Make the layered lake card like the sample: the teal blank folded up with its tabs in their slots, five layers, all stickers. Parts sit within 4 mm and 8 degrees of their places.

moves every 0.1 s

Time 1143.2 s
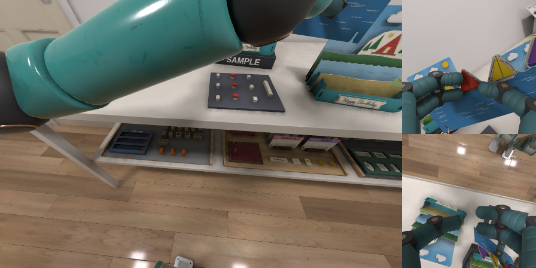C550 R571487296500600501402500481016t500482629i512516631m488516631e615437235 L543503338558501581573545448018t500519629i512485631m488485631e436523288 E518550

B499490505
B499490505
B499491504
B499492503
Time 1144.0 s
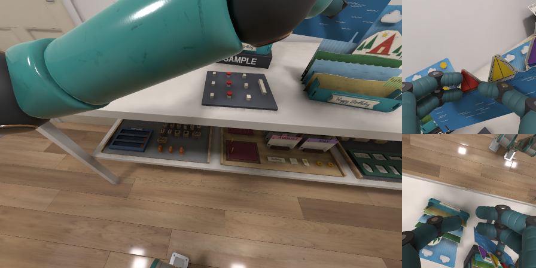C550 R571487296500600501402500481016t500482629i512516631m488516631e615437235 L543503338558501581573545448018t500519629i512485631m488485631e436523287 E518550

B500498501
hold
B500499500
B500498501
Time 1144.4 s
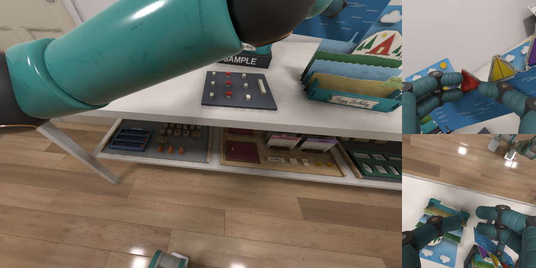C550 R571487296500600501402500481016t500482629i512516631m488516631e615437235 L543503338558501581573545448018t500519629i512485631m488485631e436523287 E518550

B499496502
B499495503
B499494503
B499493503
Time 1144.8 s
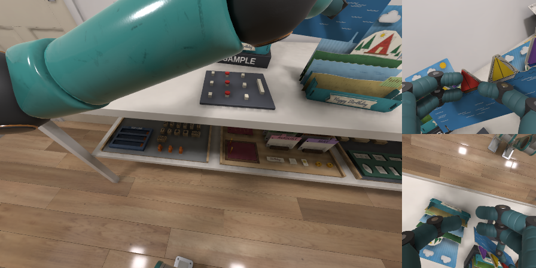C550 R571487296500600501402500481016t500482629i512516631m488516631e615437235 L543503338558501581573545448018t500519629i512485631m488485631e436523287 E518550

B499492504
B499491504
B499490504
B499490505
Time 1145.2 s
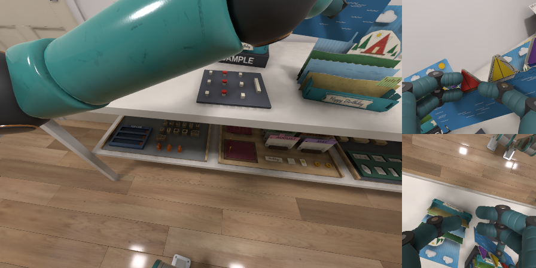C550 R571487296500600501402500481016t500482629i512516631m488516631e615437235 L543503338558501581573545448018t500519629i512485631m488485631e436523288 E518550

B499490505
B499490505
B499490505
B499490505
